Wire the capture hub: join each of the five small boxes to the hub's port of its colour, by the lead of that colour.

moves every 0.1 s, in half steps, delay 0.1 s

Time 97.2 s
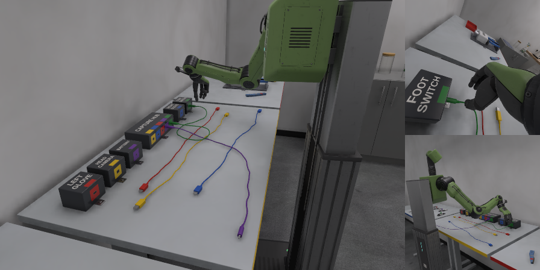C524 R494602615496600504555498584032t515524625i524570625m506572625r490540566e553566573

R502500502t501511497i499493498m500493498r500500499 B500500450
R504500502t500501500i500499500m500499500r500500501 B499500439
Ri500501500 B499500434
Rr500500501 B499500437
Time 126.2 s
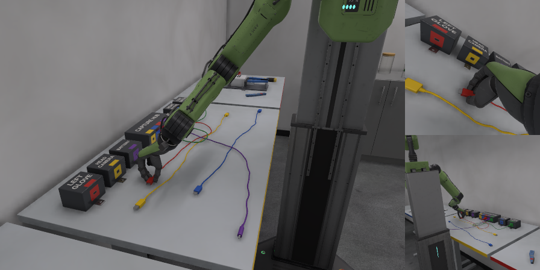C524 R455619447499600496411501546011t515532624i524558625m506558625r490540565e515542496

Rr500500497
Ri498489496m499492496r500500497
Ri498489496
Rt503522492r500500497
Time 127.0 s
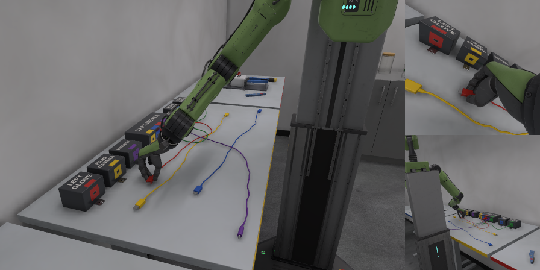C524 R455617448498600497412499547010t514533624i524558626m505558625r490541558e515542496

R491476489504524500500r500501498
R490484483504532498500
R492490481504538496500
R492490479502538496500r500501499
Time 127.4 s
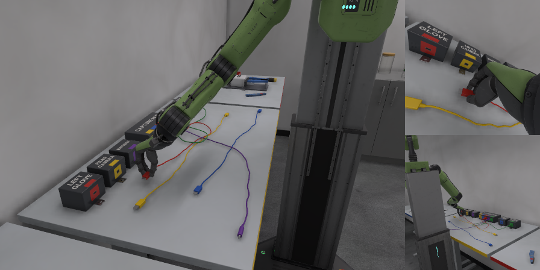C524 R453613445498600500421498562010t514533624i524558626m505558625r490542556e513542491

R496490479503538494500
R498488480505538494500
R500486478505538494500
R502484478505538494500
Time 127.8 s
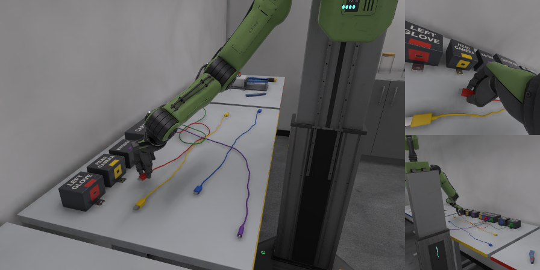C524 R452611441502600503442499581010t514534624i524558626m505558625r490543556e512543477

R504482478505538494500
R504478478505538494500
R506478479505536494500
R508476479507536495500
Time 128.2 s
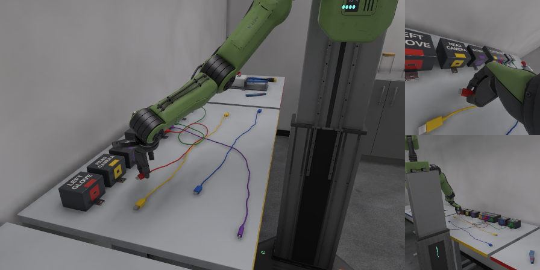C524 R453607436507600505465498594009t514534624i524558626m505558625r490543556e509539463

R510474479506538497500
R511470477506538497500
R515468477506538497500
R517464478508536497500
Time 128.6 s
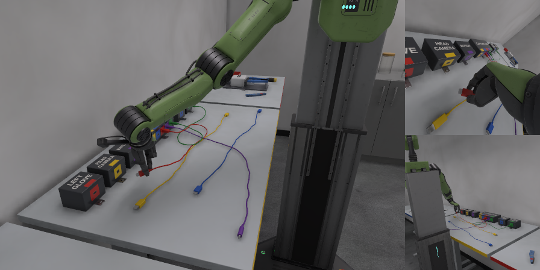C524 R455601432511599506492495600009t514534624i524558626m505558625r490543556e506533450

R518462480508536497500
R520458478510536497500
R522456478510538497500
R527452477510538497500
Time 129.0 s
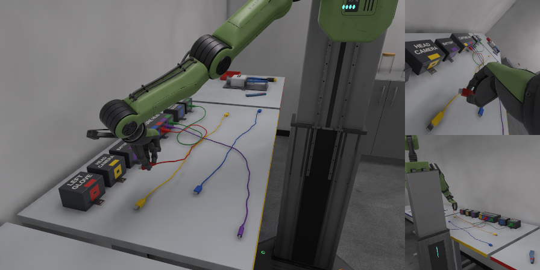C524 R459593427515598509518488598009t514534624i524558626m505558625r490543556e503523439

R530448479510536497500
R528454483510528497500
R523464490508520497500
R513480495504510498500
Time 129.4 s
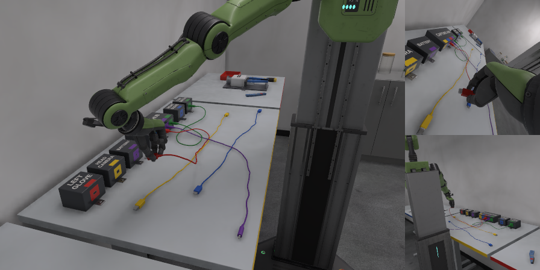C524 R465584423519597512539481590009t514534624i524558626m505558625r490543556e500509430

R504492498502504500500
hold
hold
hold
B501500500
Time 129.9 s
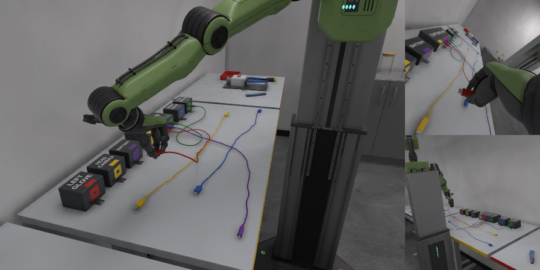C524 R466582423520597513542479588009t514534624i524558626m505558625r490543556e500506428

B508500496
B522500488
B537499478
R497504494 B550499471
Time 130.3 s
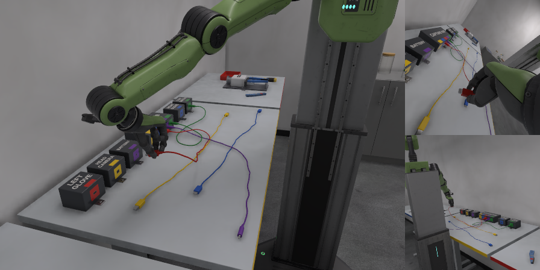C524 R464582422520597513543480588009t514534624i524558626m505558625r490543556e498506426

B558498467
B561498466
R500500502 B558498466
B551498471
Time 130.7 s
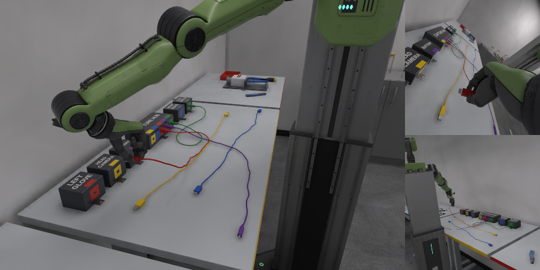C524 R451582414522597511551479584009t514534624i524558626m505558625r490543556e485506416

B541499477
B526499486
R504498500 B511500495
R506496503
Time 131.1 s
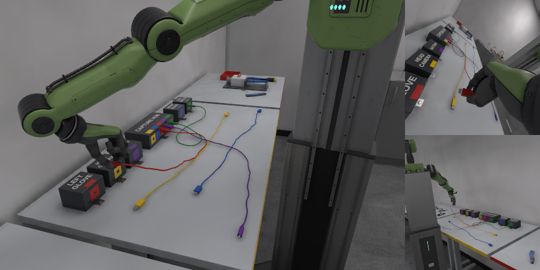C524 R440583409522597510556479580009t514534624i524558626m505558625r490543556e474506408

hold
hold
hold
hold
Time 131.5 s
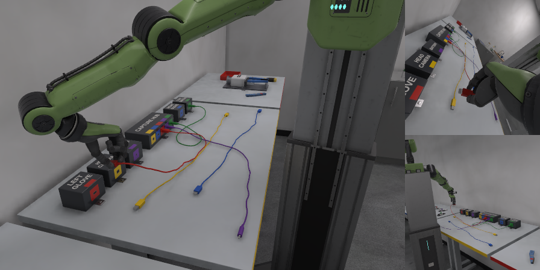C524 R440582409522597509557480580009t514534624i524558626m505558625r490543556e474506408

hold
hold
hold
R502504500
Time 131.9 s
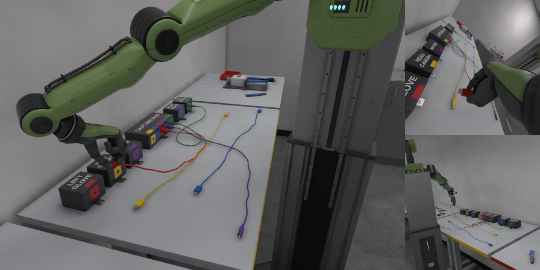C524 R440582409522597510557479580009t514534624i524558626m505558625r490543556e474506408

R500518498e500518500
R500534498e500534500
R498548500e500546500
R498556500e502550500
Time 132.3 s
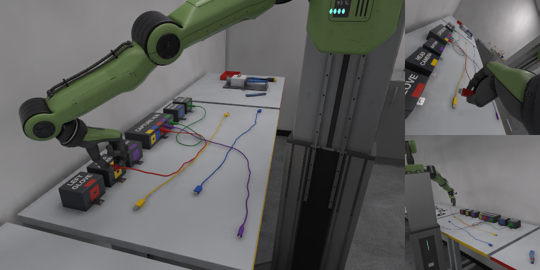C524 R440586409522597510557479580009t514534624i524558626m505558625r490543556e474509408

R500554500e502550500
R500550500e500548500
R498546498e500546500
R498546500e500546500
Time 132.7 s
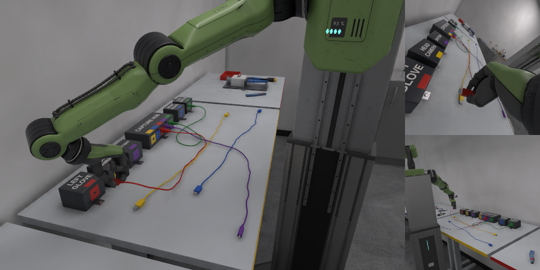C524 R440597409521597509556480580009t514534624i524558626m505558625r490543556e474520408

R498538500e500544500
R500524500e498534502
hold
hold
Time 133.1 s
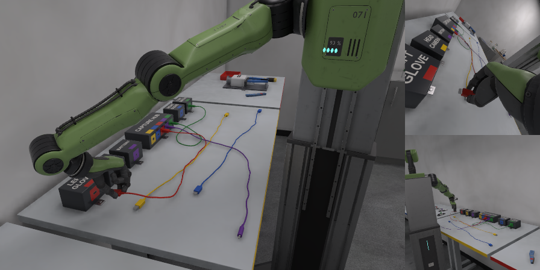C524 R440605409522597510557479580009t514534624i524558626m505558625r490543556e474528408

R502500500
hold
hold
R489504507502500504500
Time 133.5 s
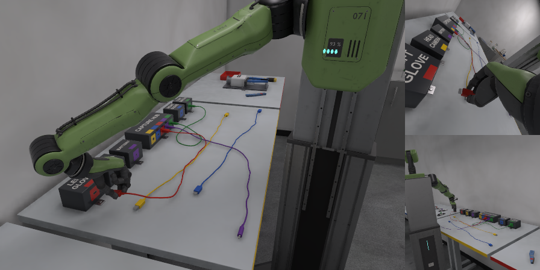C524 R440605409522597509557479580009t514534624i524558626m505558625r490543556e474528408

R480510516503500510500
R473520525506500517500
R471526529508500523500
R473526525506496523500
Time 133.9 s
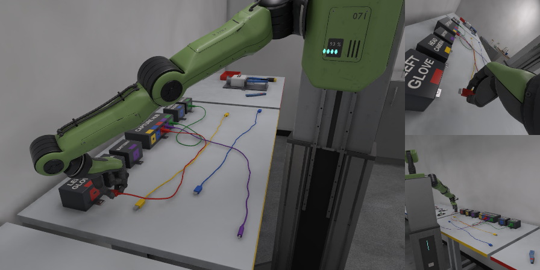C524 R436607412515598512558482580009t514534624i524558626m505558625r490543556e475533411

R478522518502494518500
R485516510501494512500
R489510505499494510500
R494504503499494506500
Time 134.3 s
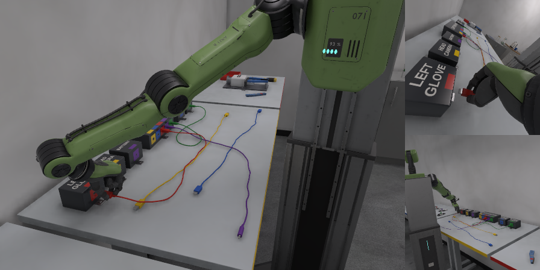C524 R431612416502599514557487581009t514534624i524558626m505558625r490543556e477541416

R496502502500496504500
R498500502
hold
hold
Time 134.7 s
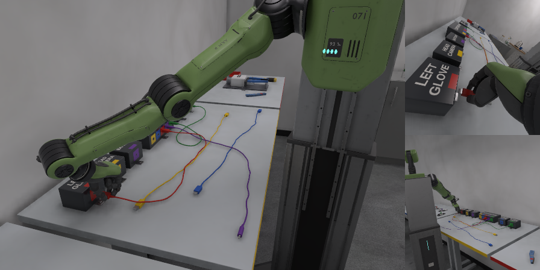C524 R430612416498599514555489583009t514534624i524558626m505558625r490543556e478544418

R500500500
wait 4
R496498502500498502500
R492498503
R489500505498498502500
R489500505498498502500
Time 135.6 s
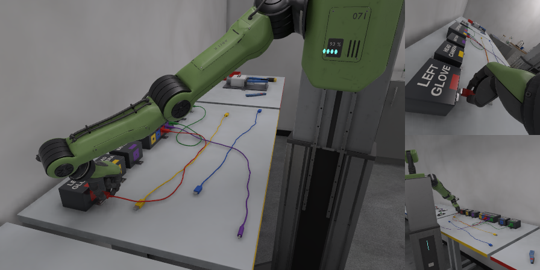C524 R429612417497599514555490583009t514534624i524558626m505558625r490543556e478544419

R492500503
R492500503498500502500
R492500503
R490498503498500502500
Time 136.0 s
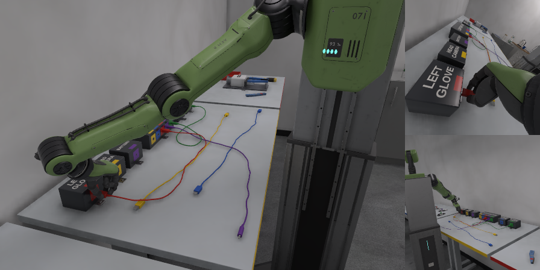C524 R427612418496599512554492584009t514534624i524558626m505558625r490543556e477543419

R486498502496498502500
R484498502
R486498502498500502500
hold
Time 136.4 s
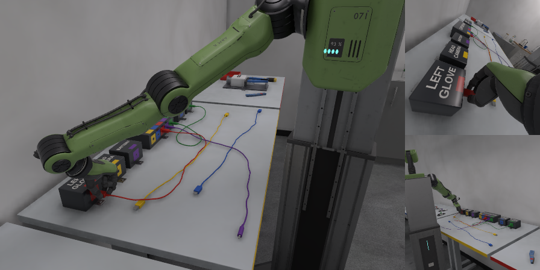C524 R426612418496599510554493584009t512535624i525559626m505559625r490543556e476541419

hold
R484500502498500504500
R481500504t505521492i497487495m501489495
R484498502498498504500
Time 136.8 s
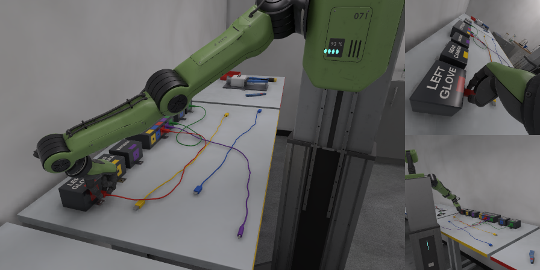C524 R426612418496599510554494584009t512536624i525559626m505560625r490543556e476540418

R484498502
hold
hold
hold
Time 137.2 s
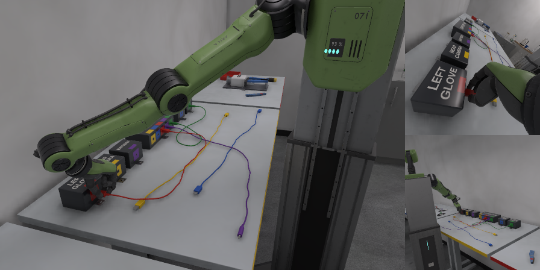C524 R425612418496599509554494584009t511537624i524560626m506562625r490543556e476540419

R482496500
R478496502497500506500
R476496501495498506500
R474496501
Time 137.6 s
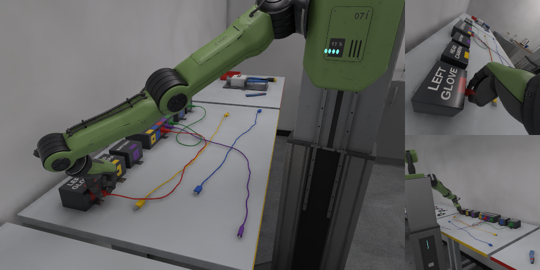C524 R425612418496599509554495584009t511537623i525560626m506562626r490543556e476540419

hold
hold
hold
R477498504497498506500t506520492i497484494m500485494
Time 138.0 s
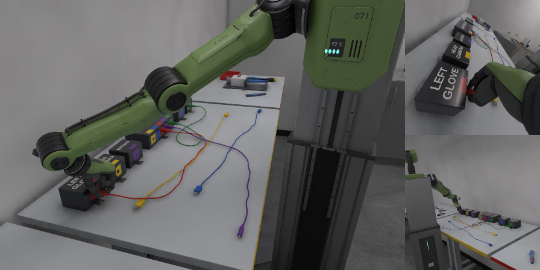C524 R424612418495600508553496584009t512538623i525561626m506563626r490543556e475539418

R475498505t506521491
R473496505497498506500
R471496505
R471498505497498506500
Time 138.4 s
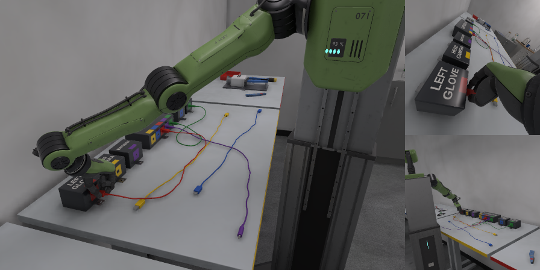C524 R424612418495600508553496585009t512538623i525561626m505563626r490543556e475539418

hold
hold
R482500502500500504500
R492500501504500502500
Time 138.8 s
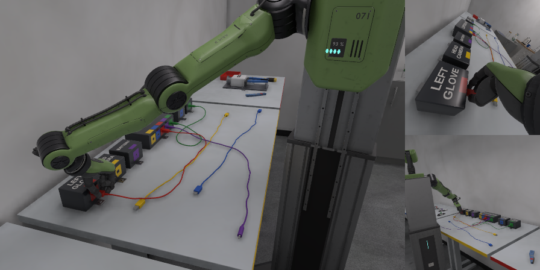C524 R424612418495600507553497585009t512538623i525561626m505563626r490543556e475539418

R502502498504500500500
R508502499504500498500
Rt504515494i497490496m500491496r500499502
R506500499502500500500t502501499i499500499m499501499r500499505
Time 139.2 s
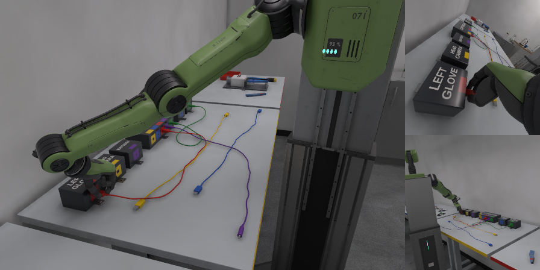C524 R425612418496599510554494584009t513535624i525559626m507560625r490543556e476541419

Rt502492500i499507499m500507500r500499507
R504500496t501491501i500508500m500508501r500500507
Rt501491501i499508500m500507501r500499505
Rt500496500i500503500m500503500r500499504
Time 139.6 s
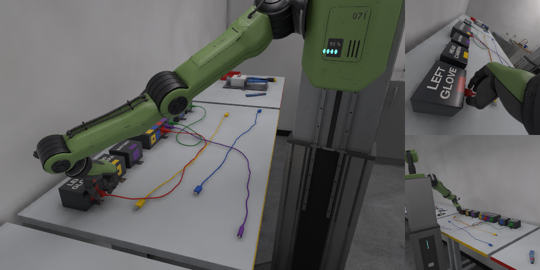C524 R426612418496599511554493584023t515528624i524566625m507566625r490542563e476542419

R500500502t500499500
Rt500501500i500499500m500499500
R508500499502500498500
R517500494504500496500
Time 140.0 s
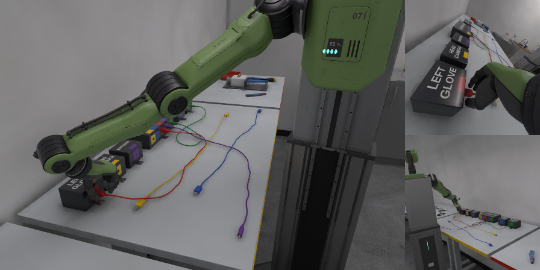C524 R426612418496599511554493584027t515526624i524568625m506568625r490541566e477542419

R519500492
R513498493504500498500
hold
R502500500
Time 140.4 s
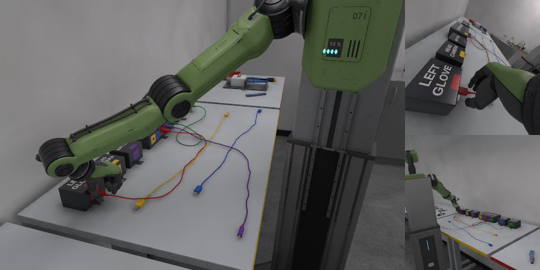C524 R429612417497599514554490584026t515526625i524567625m506567625r490541566e478544419

hold
hold
R500492498500504496500t500498500i500502500m500502500
R500482498499506492500
R498468498497510488500
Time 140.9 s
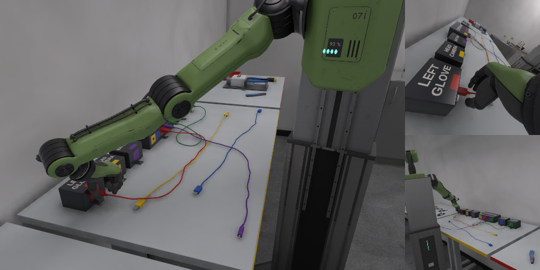C524 R429612417498599514555489583027t515526625i524568625m506567625r490541566e478544419

R500460496496512485500
R502450482492512485500
R506446466488508485500
R509452459485504486500
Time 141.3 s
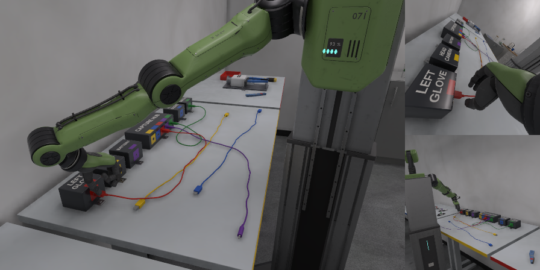C524 R429604415509599510560487579030t515524625i524569625m506569625r490541566e473532414

R508468463489500491500
R505484476
hold
R500500498498500500500
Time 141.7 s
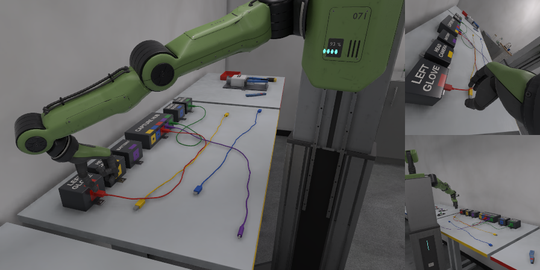C524 R431597408515599502560489580030t515524625i524569625m506569625r490541566e471523410

R500500500
R500500500500500500500
hold
R500500500
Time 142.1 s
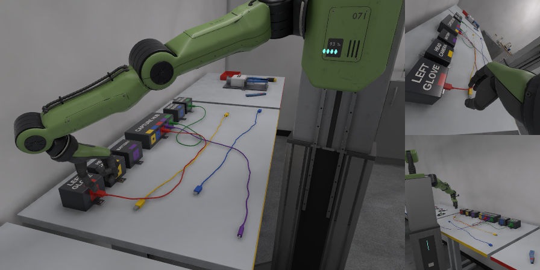C524 R431597408515599501560490580030t515524625i524569625m506569625r490541566e471522410

B499500499
B494500489
B484500472
R501498506 B476501456
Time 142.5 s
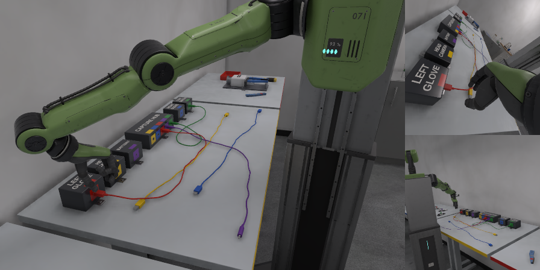C524 R431597409515599502560490579030t515524625i524569625m506569625r490541566e471522411

B473501451
B478501460
B489500480
B498500493
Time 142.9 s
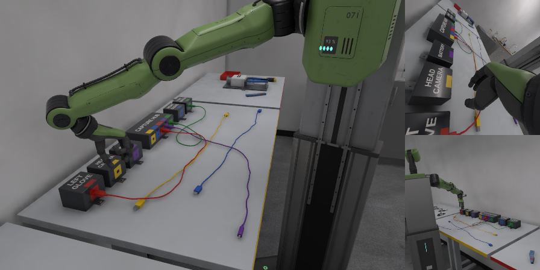C524 R434597439515599499570490571030t515524625i524569625m506569625r490541566e474522435

R496504483 B501500493
B501500482
R501500508 B501500471
R503498512 B501500462
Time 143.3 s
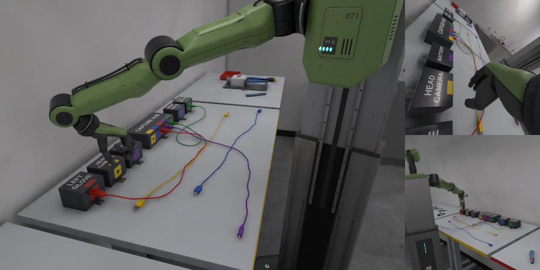C524 R434597442515599500572489569030t515524625i524569625m506569625r490541566e474522438

B500500455
B500500448
R500500498 B501500442
B501500436
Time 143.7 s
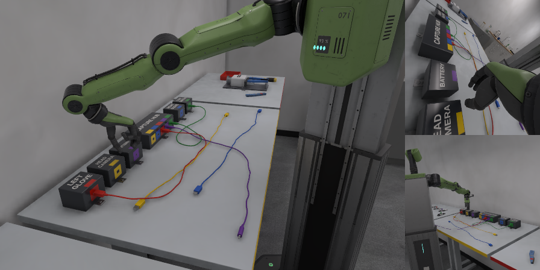C524 R435597463515599497580490559030t515524625i524569625m506569625r490541566e474522454

B501500430
B501500425
R500498502 B501500421
B501500418
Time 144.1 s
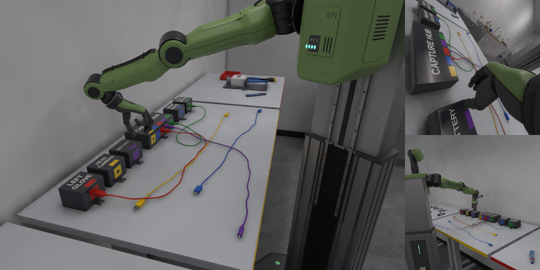C524 R441597495514599494590490543030t515524625i524569625m506569625r490541566e477522477

B501500416
R502500500 B501500414
B501500412
B501500412
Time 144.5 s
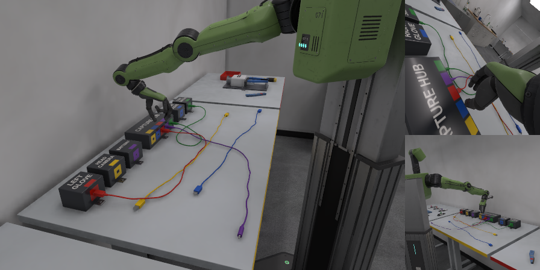C524 R456597530512599491597490520030t515524625i524569625m506569625r490541566e487522505

B501500413
B501500415
B501500418
B501500422
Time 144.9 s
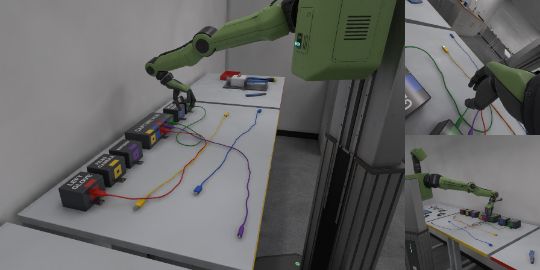C524 R481597562510599488599490495030t515524625i524569625m506569625r490541566e505522530

B501500426
B501500431
B501500437
R498500498 B501500443
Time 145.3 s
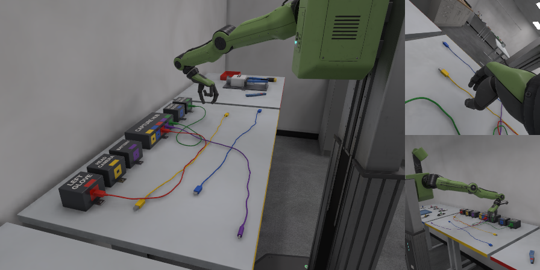C524 R508597584507599486596490474030t515524625i524569625m506569625r490541566e524522547

B501500450
B501500458
B500500466
B500500474
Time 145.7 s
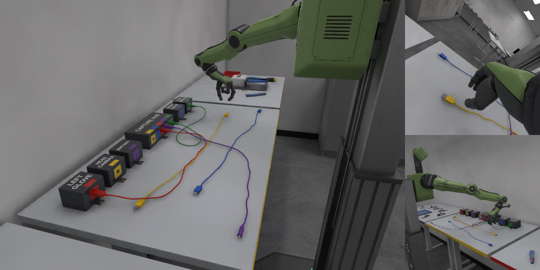C524 R528597595505599486591490460030t515524625i524569625m506569625r490541566e539522556

R498500498 B500500482
B501500490
R496500498
hold
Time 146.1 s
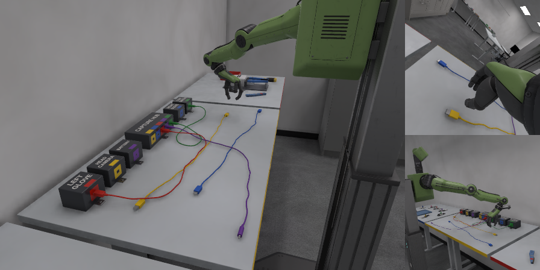C524 R537597598504599485589490455030t515524625i524569625m506569625r490541566e545522559

R498498500
hold
hold
hold
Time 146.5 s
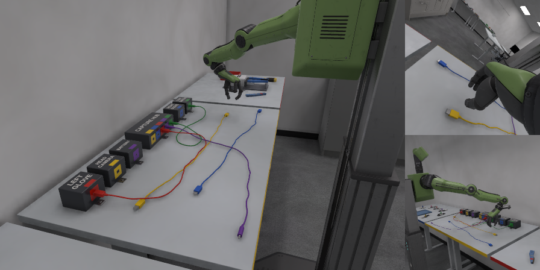C524 R536597598504599486589490455030t515524625i524569625m506569625r490541566e545522559

hold
R500506500
R500518500e500520500
R500532500e500532500
R498538500e500538500
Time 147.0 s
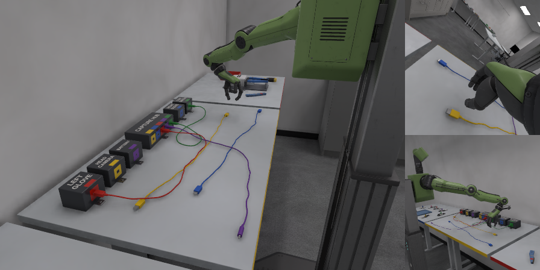C524 R537599598504599485589490455030t515524625i524569625m506569625r490541566e545524559

R498532500e500532500
hold
hold
hold
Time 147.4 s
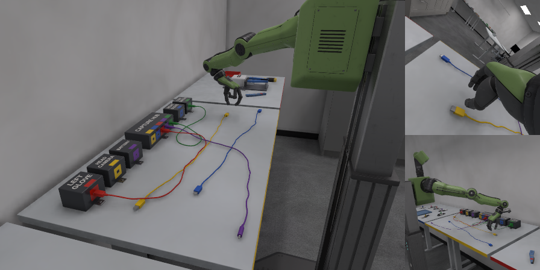C524 R536605598504599485589490455030t515524625i524569625m506569625r490541566e545530559

hold
hold
R490504497504502500500
R481508492508504499500
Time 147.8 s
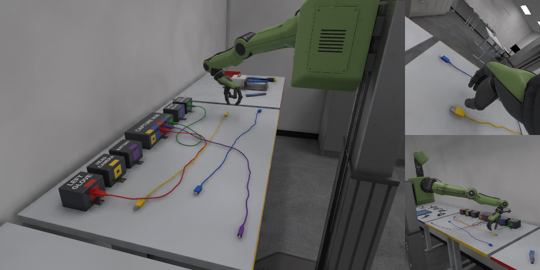C524 R536605598504599486588490455030t515524625i524569625m506569625r490541566e545530559

R471512489512504499500
R465514486514506500500
R469512487512506501500
R477510489508504501500
